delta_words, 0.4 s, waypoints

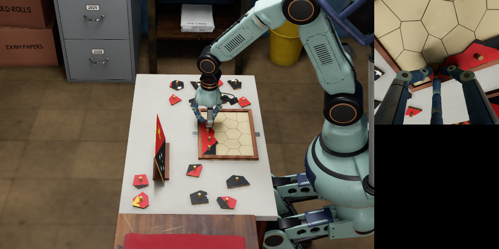R 86 1152 1343, 0 100 0, -81 0 -59, 18, tips 0 -17 146, 15 8 146, -15 9 146. Base. Camera 1178, 1 66 75, 100 -1 0

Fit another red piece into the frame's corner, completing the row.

R right 6 up 30 away 6 cw 5 open 1t500500500i500500500m500500500 B500500500
